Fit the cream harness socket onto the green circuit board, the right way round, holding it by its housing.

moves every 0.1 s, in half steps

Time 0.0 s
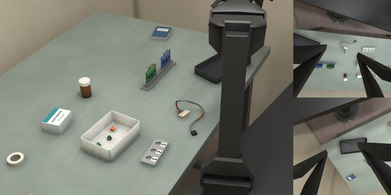C535 R579652573501600500438501422066 L546647511500600499438499422066

R500486500499500504500 L500484500506500499500
L494496501503500499500
L486514503503502499500
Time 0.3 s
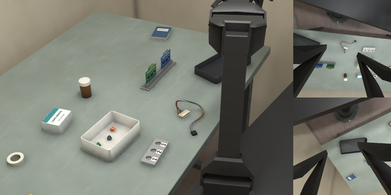C535 R579652573501600500438501422066 L546647511500600499437499422066

L470542508501504498500
L452572513501504496500
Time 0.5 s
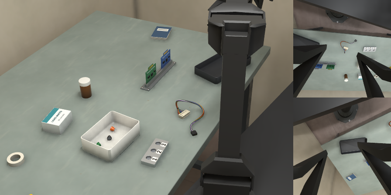C535 R579652573501600500438501422066 L544650512500600499436499423066

L437594517499504494500
L426612519497504493500
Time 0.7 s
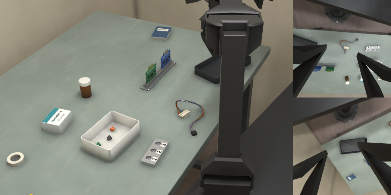C535 R579652573501600500438501422066 L539658513502600498435500424066

L420618520496506495500
L418620521496506495500
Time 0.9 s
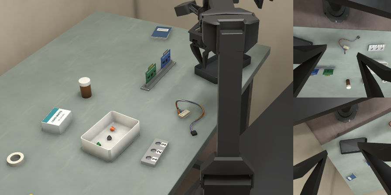C535 R579652573501600500438501422066 L533667515503600497433500426066

L418620521499506494500
L422622521499504494500
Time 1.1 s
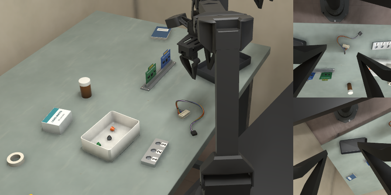C535 R579652573501600500438501422066 L527677517504600496431500427066

L433616519499504494500
L445606516498502496500
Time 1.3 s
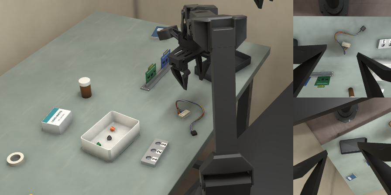C535 R579652573501600500438501422066 L522686518505600496431501428066

L462588510
L474566506499500497500
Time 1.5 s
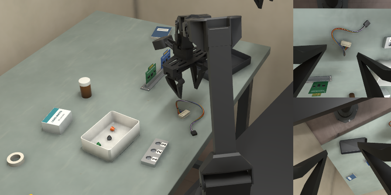C535 R579652573501600500438501422066 L519693519506600495430501428066

L485542504
hold
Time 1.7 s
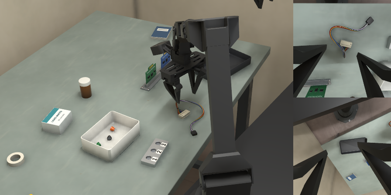C535 R579652573501600500438501422066 L518697519507600495430501428066

hold
hold
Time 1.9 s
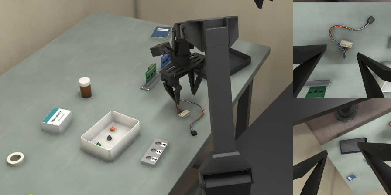C535 R579652573501600500438501422066 L517698519507600495430501428066

hold
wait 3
L496508502498500499500
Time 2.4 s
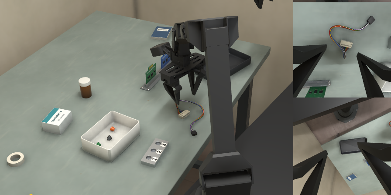C535 R579652573501600500438501422066 L517698519507600495430501428066

L495520504495498497500
L494534505493496495500
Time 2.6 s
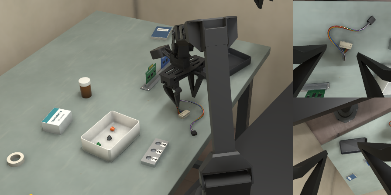C535 R579652573501600500438501422066 L517700519508599492430500428066

L494540508493496495500
L498544506495496497500
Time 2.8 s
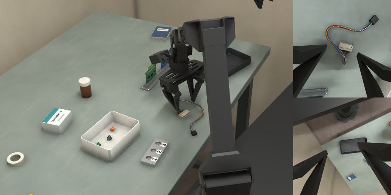C535 R579652573501600500438501422066 L517704519509599490431499427066

L502544501497496498500
L502534501498498499500
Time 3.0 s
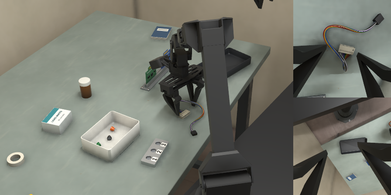C535 R579652573501600500438501422066 L517707519510599488431498427066

L502524501
L502514501
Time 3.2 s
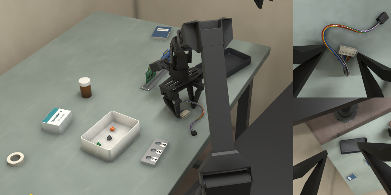C535 R579652573501600500438501422066 L517709519510599488432498427066

hold
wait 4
L502506501501498498460
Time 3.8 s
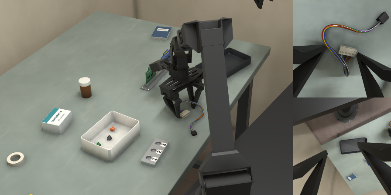C535 R579652573501600500438501422066 L517709519510599488432498427065

L502506501501498498460
L500506500500500500460
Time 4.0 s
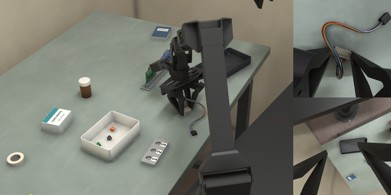C535 R579652573501600500438501422066 L518710519510599489432499427034

L498504496499500502465
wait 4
L493480503505498506500
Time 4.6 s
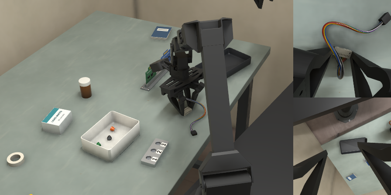C535 R579652573501600500438501422066 L518710519510599489432499427033

L490456510515498513500
L486434517523496523500
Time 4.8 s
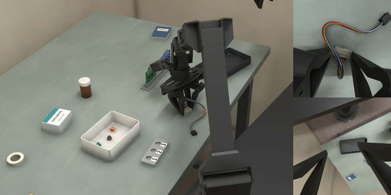C535 R579652573501600500438501422066 L518710519509599490432498426033

L483412525532494532500
L486394531538494536500
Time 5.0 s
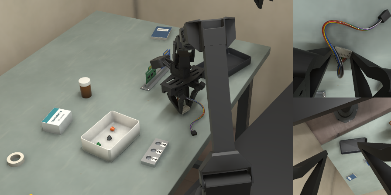C535 R579652573501600500438501422066 L516708519504600492434497425033

L487388533540494540500
L486388534540494540500
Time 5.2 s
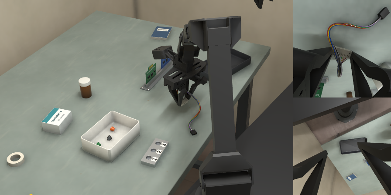C535 R579652573501600500438501422066 L515701522491600502436496423033

L485396536539496542500
L481418545538496543500
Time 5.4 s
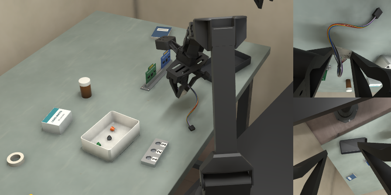C535 R579652573501600500438501422066 L514696524480598510439496421033

L477442555536496542500
L474454562535496541500
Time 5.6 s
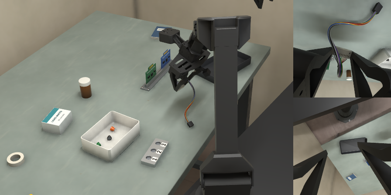C535 R579652573501600500438501422066 L512693527469593517441495419033

L472458566535496541500
L469464569535496541500
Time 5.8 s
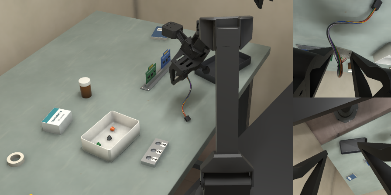C535 R579652573501600500438501422066 L509690531458588524443496418033

L469468573535498541500
L468468575534496543500
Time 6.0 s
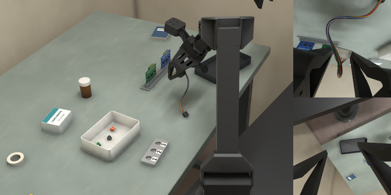C535 R579652573501600500438501422066 L506689536449580530446497416033

L468466575533496544500
L468466575533496544500
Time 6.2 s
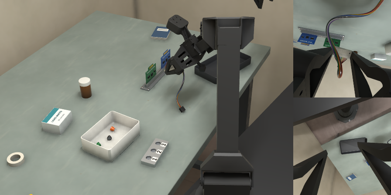C535 R579652573501600500438501422066 L504687541439571535448498415033

L469466573533496544500
L470466572534496543500
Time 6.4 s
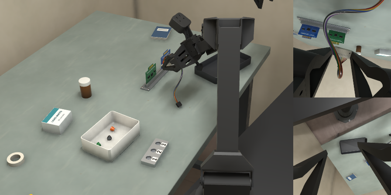C535 R579652573501600500438501422066 L502686545433563539449498414033

L468468568534494543500
L462474559534494543500
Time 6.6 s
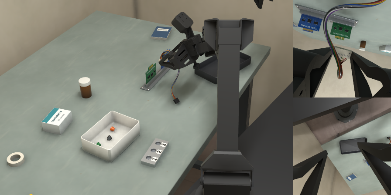C535 R579652573501600500438501422066 L499685550426552542451500413033

L456480550534494543500
L457486541530494540500
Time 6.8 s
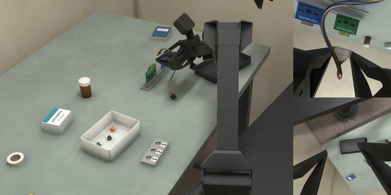C535 R579652573501600500438501422066 L495684554419537545453502412033

L458492532525496534500
L470494523519496525500
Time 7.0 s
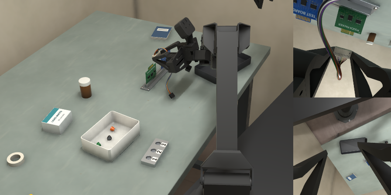C535 R579652573501600500438501422066 L492685557415526546454504411033

L480492515
L488488511
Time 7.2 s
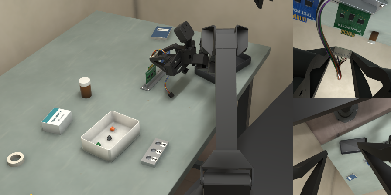C535 R579652573501600500438501422066 L491686558413521546454504411033

hold
hold
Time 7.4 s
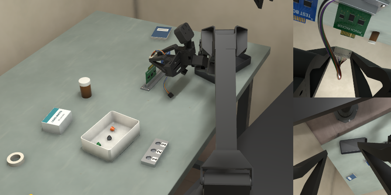C535 R579652573501600500438501422066 L490687558413520546454504411033

hold
hold
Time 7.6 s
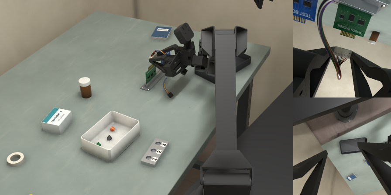C535 R579652573501600500438501422066 L490687558413520546454504411033

hold
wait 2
L491490503506498502500
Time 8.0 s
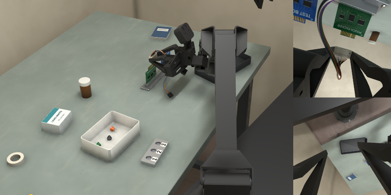C535 R579652573501600500438501422066 L490687558413520546454504411033

L487498501504496501500
L483504503
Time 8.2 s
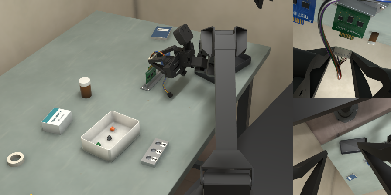C535 R579652573501600500438501422066 L489688558413520545455504411033

L485506507503496502500
L486506513
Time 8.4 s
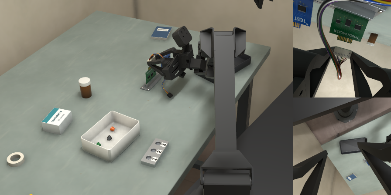C535 R579652573501600500438501422066 L489689558413520545455504411033

L488504514
L491500513
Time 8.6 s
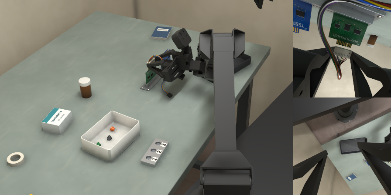C535 R579652573501600500438501422066 L488692558412520544456503410033

L493496510506500502500
L497492508
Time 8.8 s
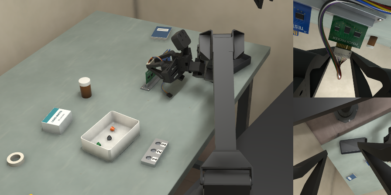C535 R579652573501600500438501422066 L488693559412519544456504410033

hold
L500490507
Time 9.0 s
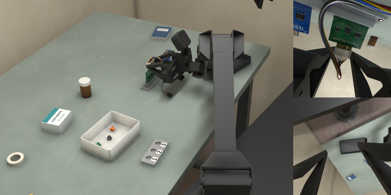C535 R579652573501600500438501422066 L488693559412519544456504411033

hold
hold
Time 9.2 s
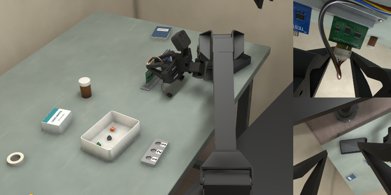C535 R579652573501600500438501422066 L488693559412519544456504410033

L503488507502500501500
L502490508
hold
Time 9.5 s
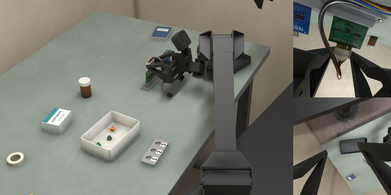C535 R579652573501600500438501422066 L488693559412519544456504410033

L499494504
L497496501
L496498499
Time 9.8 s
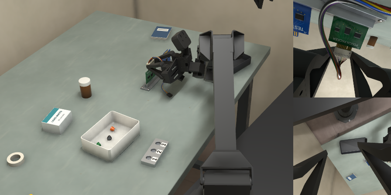C535 R579652573501600500438501422066 L488693559412519544456504410033

L496498499502500501500
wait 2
L497514498498498499500
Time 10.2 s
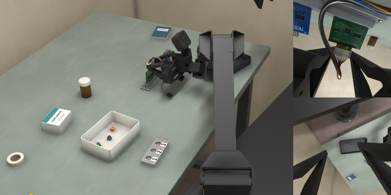C535 R579652573501600500438501422066 L488693559412519544456504410033

L496530495495498494500
L496550488491496492500
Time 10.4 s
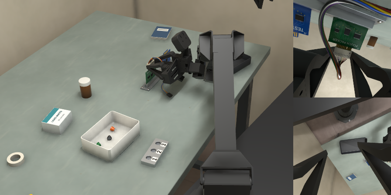C535 R579652573501600500438501422066 L488693559412519544456504410033

L495568482489494488500
L492580477489494488500
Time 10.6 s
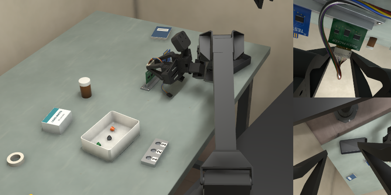C535 R579652573501600500438501422066 L488694559412520544456504410033

L489588473486492488500
L489590470486492488500
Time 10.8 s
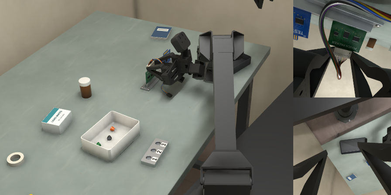C535 R579652573501600500438501422066 L488695559413521544456504410033

L488592468485492487500
hold
L489586470486492488500
L491548482492494494500
L492504497500498500500
L495458507508500503500
L495424514514502505500
L496436512512502504500
L496456509508500503500
L496460509
hold
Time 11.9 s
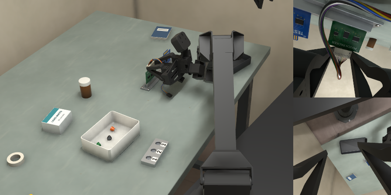C535 R579652573501600500438501422066 L488695559412520544456504410033

hold
L497460508
L497460508508500503513
hold
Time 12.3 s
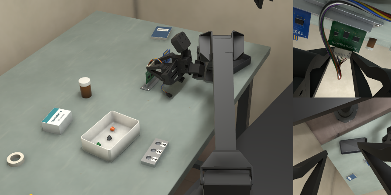C535 R579652573501600500438501422066 L488695559412520544456504410045

L497460508
hold
